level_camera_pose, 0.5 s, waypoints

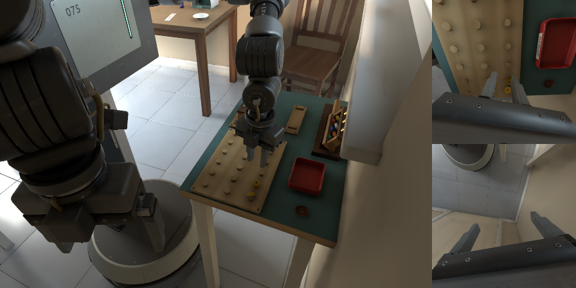R -149 316 178, 0 100 0, 100 0 -1, 110. L 83 519 516, 0 100 0, 76 0 -65, 30. Camera 588, -3 66 75, 100 5 0
R463579294500600500600500499110 L521630379500600500576500435030

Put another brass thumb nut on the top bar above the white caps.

R463579295 L520635369500600500591500459030
